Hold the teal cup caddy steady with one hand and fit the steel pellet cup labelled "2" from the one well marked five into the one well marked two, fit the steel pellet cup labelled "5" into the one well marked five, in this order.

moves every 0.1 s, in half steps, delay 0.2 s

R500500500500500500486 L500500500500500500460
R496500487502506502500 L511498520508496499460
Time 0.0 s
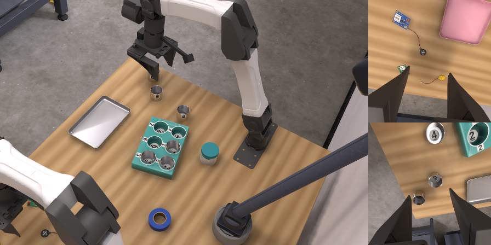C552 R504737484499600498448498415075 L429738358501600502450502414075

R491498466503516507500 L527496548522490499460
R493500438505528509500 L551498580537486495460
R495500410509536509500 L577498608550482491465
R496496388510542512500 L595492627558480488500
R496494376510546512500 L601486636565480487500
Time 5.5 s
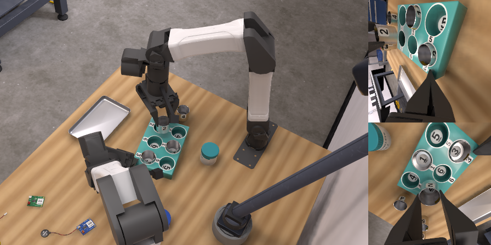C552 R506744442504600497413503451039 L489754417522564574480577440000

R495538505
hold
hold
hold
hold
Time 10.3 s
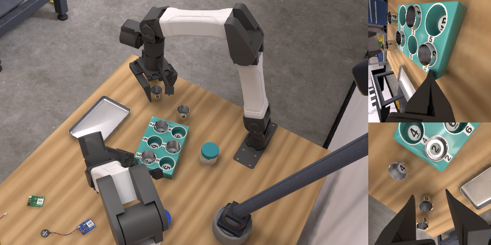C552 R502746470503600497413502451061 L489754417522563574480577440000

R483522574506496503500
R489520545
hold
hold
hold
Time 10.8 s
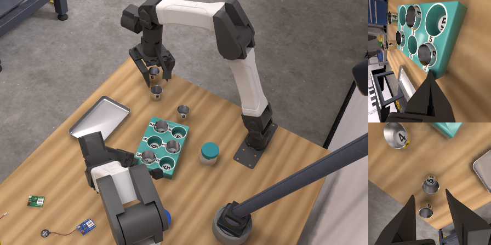C552 R500749482502600498413501451061 L489754417523563574480577440000

R491532507504496501500
R496554499502494498500
R499570496
R505578495501494494500
R503568496501494494500
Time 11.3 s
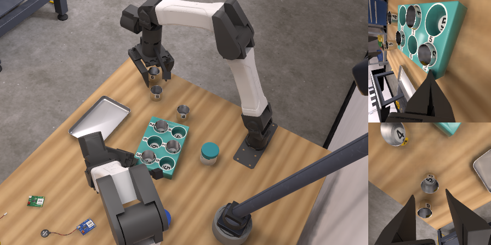C552 R500751482502600498414501450061 L489754417523563574480577440000

R498552500
R498540502502496498500
hold
hold
hold
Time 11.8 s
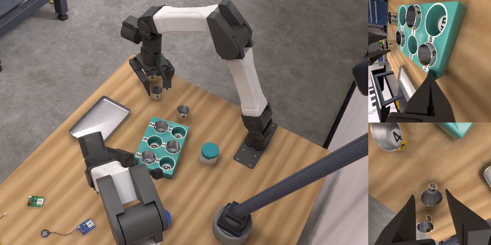C552 R500758481503600498414502449061 L489754417523563574480577440000

hold
hold
R504520503501496496470
hold
hold
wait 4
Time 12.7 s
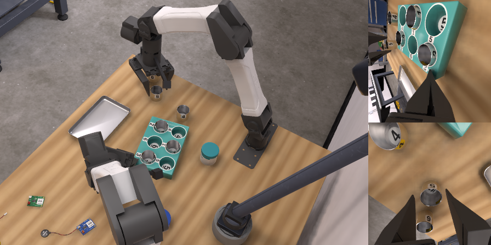C552 R500758481503600498414501449049 L489754417523563574480577440000

hold
R504514501
R508474497503498496500
R514430490503500496500
R514394472504506499500
R508368449506512503500
R500386415509514509500
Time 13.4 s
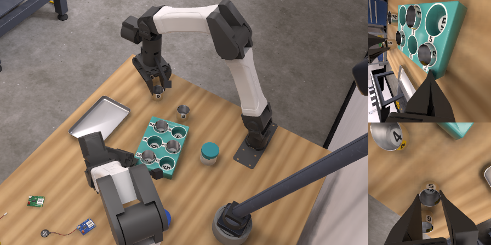C552 R501755480505600497414502449039 L489754417523563574480577440000

R503422383509514509500
R512462360505512507500
R528494348502512498500
R530504351
R521498358
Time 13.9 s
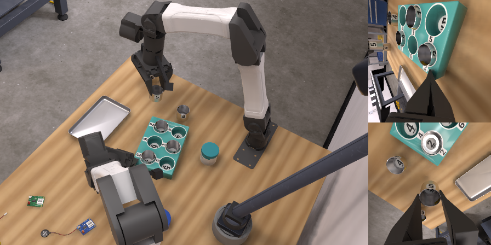C552 R502742460500600500413499450039 L489754417523563574480577440000

R514492365
R511490370
R510494378
R508500388505514507500
R504516402506512503500
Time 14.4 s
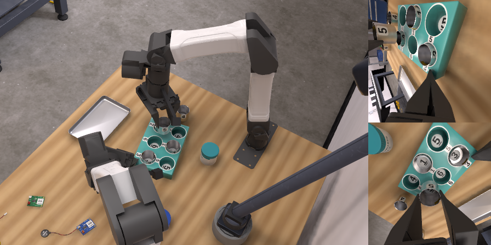C552 R507742433502600500414502450039 L489754417523563574480577440000

R502532415506510499500
R500540433
R499546451504506499500
R500550470
R500546486505504497500
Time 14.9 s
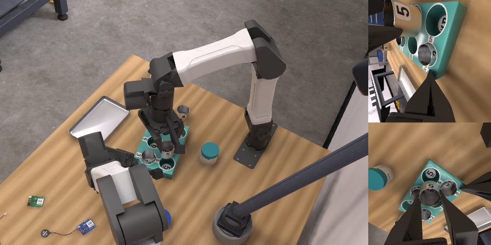C552 R509745416503600500413503450039 L489754417523563574480577440000

R499536496504502499500
hold
hold
hold
hold
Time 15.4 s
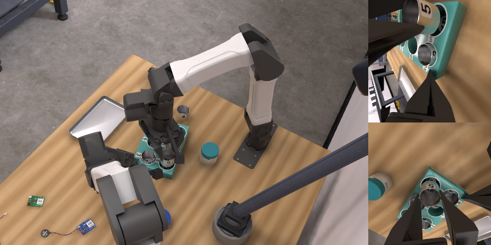C552 R509749414504600501413504451039 L489754417523563574480577440000

hold
R501516490498502498500
R503516480492502497500
hold
R503518482492502497500
R500522484492502499500
R500524486
R498528486494502501500
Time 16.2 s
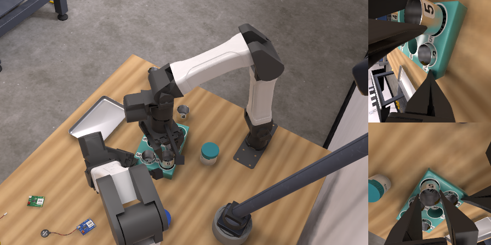C552 R509749413504600499413503451039 L489754417523563574480577440000

R496530487
R493536493493504503500
R492544497492506503500
R496548501490502499500
R500540502490498497500
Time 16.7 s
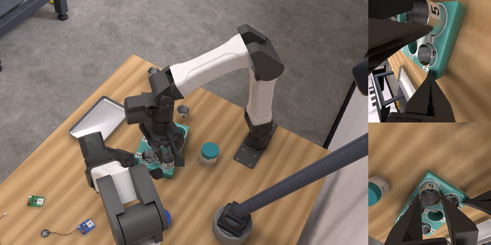C552 R510753413503600499413502451039 L489754417523563574480577440000

R501536506497496495500
R504532511505496497500
R504526511507496497500
hold
hold
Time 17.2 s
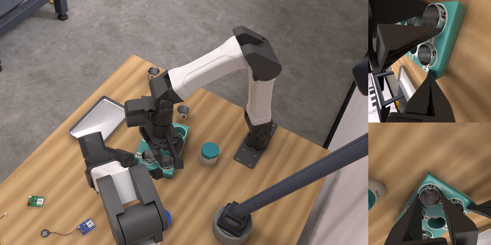C552 R509756414504600497413502451039 L489754417523563574480577440000

R500500500500500500500
hold
hold
hold
R500500500
hold
hold
hold
R500500502500500500522
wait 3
R490496499501498504500 L505590436460496500500
R493472503503498505500 L493558450473494506500
R499444508 L481524467486492512500
R503418508503498505500 L472496484494492515500
R510396514503496505500 L470472496500494516500
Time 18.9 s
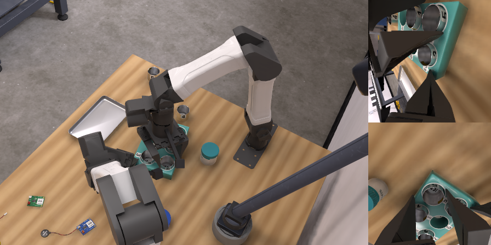C552 R511756414506600498413504451061 L489754417522563574480577440000

R524384530503494505500 L486458498503500507500
R545386551504494503500 L501444496506508499500
R572414573505494497500 L507438497509508495500
R591444586503496492500 L507436495
R589466580503496492500 L506438489507506495500
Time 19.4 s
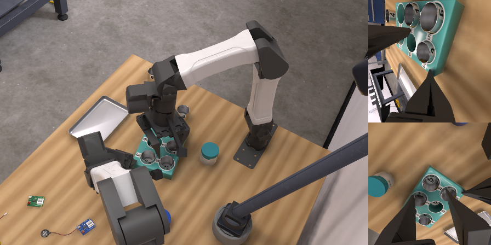C552 R511740417502600497413500451061 L487752416520564574479576439000

R584486565503496490500 L502440486
R563496542 L499440482
L499440480
R526500514503496494500 L500442476506506501500
L500448472
